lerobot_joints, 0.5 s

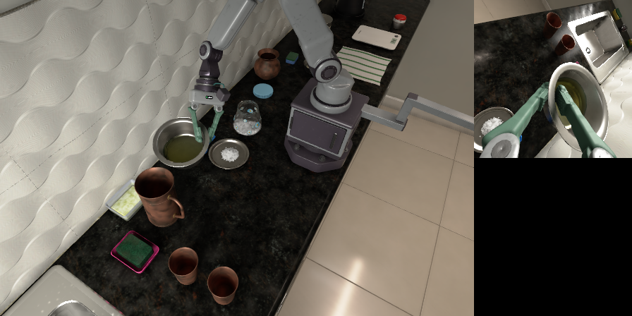R joints 49 27 120 67 42 28, 365 -220 1092, 59 25 -77, 65 -71 27, 6. Camera 814 155 1690, -55 -34 -76, -52 85 1
{"j1.pos": 49.3, "j2.pos": 26.6, "j3.pos": 119.7, "j4.pos": 66.8, "j5.pos": 41.9, "j6.pos": 28.1, "grip.pos": 6}

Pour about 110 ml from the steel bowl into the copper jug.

{"j1.pos": 50.9, "j2.pos": 29.1, "j3.pos": 109.1, "j4.pos": 53.9, "j5.pos": 40.7, "j6.pos": 43.6, "grip.pos": 0}
